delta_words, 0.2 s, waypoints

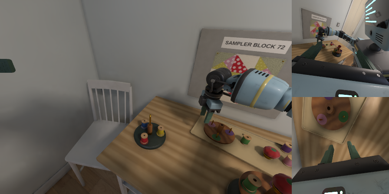R 287 416 450, 0 100 0, -5 0 -100, 44. L -217 61 133, 98 7 16, 17 -12 -98, 110. Base. Camera 1338, 0 55 83, 100 0 0

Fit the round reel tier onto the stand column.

R right 51 down 8 away 2 cw 7 L right 0 B500500500
